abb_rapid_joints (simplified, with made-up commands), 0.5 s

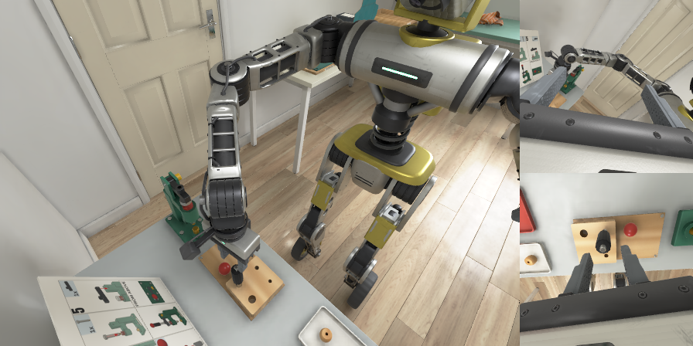R joints 83 14 -99 64 87 -76 -137, 541 -70 164, 3 0 -100, 13 -99 0, 42. L joints 31 37 25 118 -61 89 2, 359 226 529, 25 -97 -7, -88 -25 41, 110. Torso joints 460. Camera 684 157 700, -50 -50 -71, -70 71 -1
T_ROB_R: MoveAbsJ [83.2,14.2,-99.0,64.2,87.3,-76.2,-136.5], v10, fine, tool0;
T_ROB_R: g_MoveTo 42.1;
T_ROB_L: MoveAbsJ [31.0,37.0,25.0,117.9,-61.1,89.3,2.4], v10, fine, tool0;
T_ROB_L: g_MoveTo 110.0;
Set_torso [459.9];

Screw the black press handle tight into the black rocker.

T_ROB_R: MoveAbsJ [82.6,11.9,-98.4,60.1,88.7,-77.8,-138.9], v40, fine, tool0;
T_ROB_L: MoveAbsJ [31.0,37.0,25.1,117.8,-61.1,89.4,2.4], v10, fine, tool0;
